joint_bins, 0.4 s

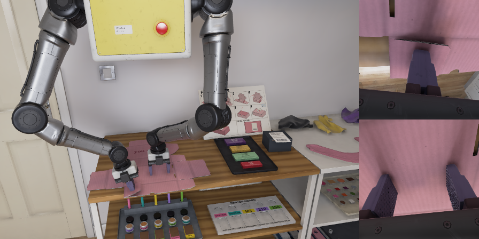R joints -14 2 -46 77 -9 -66 41, 155 -7 15, 0 0 -100, 14 -99 0, 70. L joints -22 28 -60 92 -2 -45 70, 31 103 23, 3 -24 -97, 12 -96 24, 0. Torso joints 738. Base. Camera -875 -98 677, 93 -1 -37, -2 -100 -3

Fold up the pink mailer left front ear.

128 128 128 128 128 128 128 190 135 149 110 165 131 99 94 104 128 128 128 128
